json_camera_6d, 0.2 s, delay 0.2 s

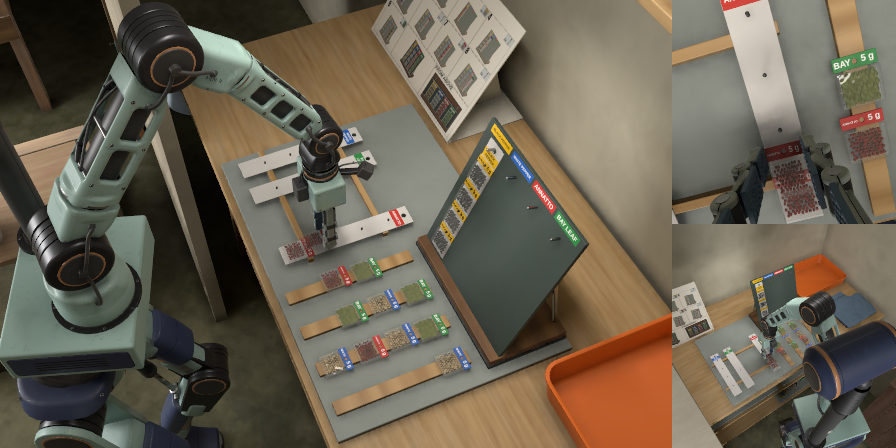R -21 11 1536, 3 59 80, 37 74 -56, 36. Base. Camera 1303, -3 -60 -80
{"arm": {"position": [-0.021, 0.011, 1.536], "rotation": [0.929, -0.314, 0.195, 0.368, 0.741, -0.561], "gripper": 0.036}, "base": [0.000, 0.000, 0.000]}

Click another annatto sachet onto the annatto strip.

{"arm": {"position": [-0.016, 0.011, 1.539], "rotation": [0.932, -0.309, 0.187, 0.360, 0.745, -0.562], "gripper": 0.031}, "base": [0.000, 0.000, 0.000]}
